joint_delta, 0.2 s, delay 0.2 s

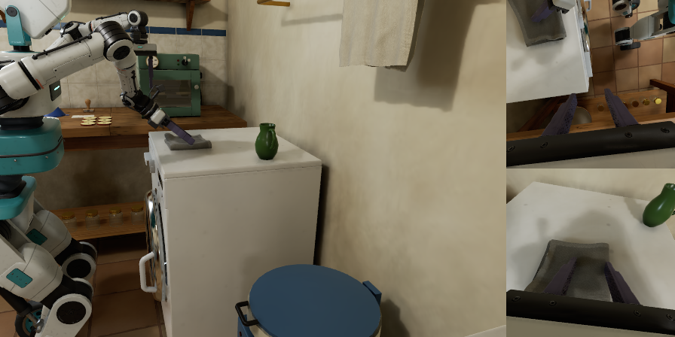R joints 117 -11 -126 93 -118 62 117, 565 77 886, 76 2 -65, 2 -100 0, 60. L joints 144 56 -123 95 119 -102 124, 420 340 1061, 0 0 -100, -100 0 0, 60. Torso joints 279. Camera 335 -1297 1220, 32 89 -31, 94 -33 3

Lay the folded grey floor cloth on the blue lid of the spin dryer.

R453518523498457534491490 L499499500498500500499500
